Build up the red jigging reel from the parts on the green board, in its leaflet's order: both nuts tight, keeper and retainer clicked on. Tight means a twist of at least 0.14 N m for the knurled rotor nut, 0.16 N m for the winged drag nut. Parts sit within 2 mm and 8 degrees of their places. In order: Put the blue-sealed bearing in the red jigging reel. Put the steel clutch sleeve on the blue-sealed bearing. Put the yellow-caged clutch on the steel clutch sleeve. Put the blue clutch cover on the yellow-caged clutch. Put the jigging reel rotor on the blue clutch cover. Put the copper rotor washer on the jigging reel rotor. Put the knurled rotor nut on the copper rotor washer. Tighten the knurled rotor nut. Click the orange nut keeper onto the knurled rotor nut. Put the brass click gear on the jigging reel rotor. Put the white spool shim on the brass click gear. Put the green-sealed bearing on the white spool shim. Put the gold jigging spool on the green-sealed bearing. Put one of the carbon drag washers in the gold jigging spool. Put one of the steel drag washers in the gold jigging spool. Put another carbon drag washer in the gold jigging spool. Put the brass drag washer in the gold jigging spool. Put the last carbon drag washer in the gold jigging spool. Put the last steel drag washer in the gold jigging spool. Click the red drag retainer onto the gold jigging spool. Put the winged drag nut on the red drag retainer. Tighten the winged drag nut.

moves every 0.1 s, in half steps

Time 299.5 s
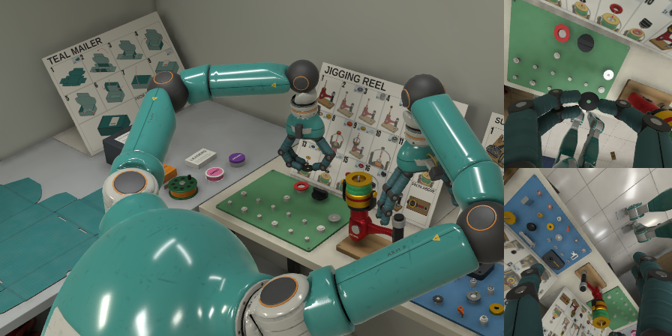C531 R564721576500600500403500476126t500425646i512574647m488574647e576685507 L515747663500600500592500460021t500522630i512483631m488483631e441696667

L558452435500478500500e565470475
L558450433500476500500
L556450433500476500500
L558450433500478500500
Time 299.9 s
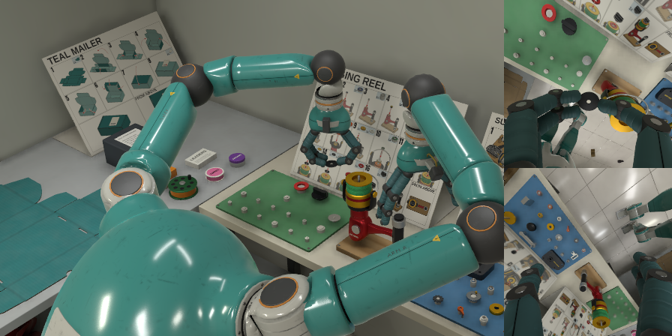C531 R564721576500600500403500476126t500425646i512574647m488574647e576686507 L528736648500600500597500477021t500522630i512483631m488483631e456690660

L556456433500478500500
L552478439500478500500
L543504449500476500500
L525524471499476498500
